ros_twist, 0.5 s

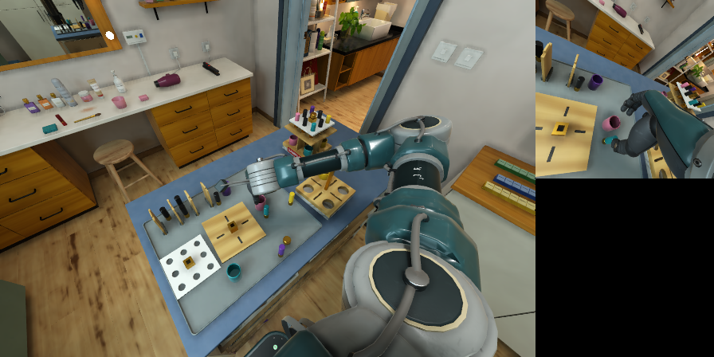R 494 -283 170, -1 -2 -100, 90 -45 0, 55, tips 15 12 124, 24 81 125, 6 82 125, -10 41 66, -21 39 59. Base. Head -39 48. Camera 157 -55 716, 50 -42 -76, -63 -78 2

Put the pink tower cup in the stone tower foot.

twist: {linear: {x: 0.033, y: -0.045, z: -0.023}, angular: {x: -0.24, y: 0.16, z: -0.30}}
gripper: {position: 0.055}
thumb: {thumb_x: 0.000, thumb_y: 0.000, thumb_z: 0.000}
index: {index_x: 0.000, index_y: 0.000, index_z: 0.000}
middle: {middle_x: 0.000, middle_y: 0.000, middle_z: 0.000}
ring: {ring_x: 0.000, ring_y: 0.000, ring_z: 0.000}
little: {little_x: 0.000, little_y: 0.000, little_z: 0.000}
cmd_vel: {linear: {x: 0.000, y: 0.000}, angular: {z: 0.000}}
head: {pan: 0.00, tilt: 0.00}
